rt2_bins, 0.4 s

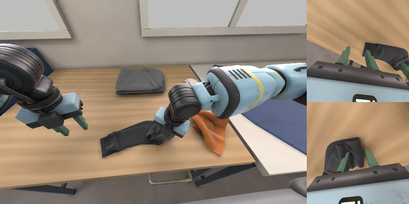R 421 -73 819, 9 16 -98, -53 -83 -18, 44. L 419 228 914, 0 0 -100, 30 -96 0, 45. Base. Head -6 46. Camera 224 -8 1213, 70 -7 -72, -10 -99 0

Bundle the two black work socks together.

0 129 130 127 128 128 128 180 128 128 128 128 128 128 151 128 128 128 128 128
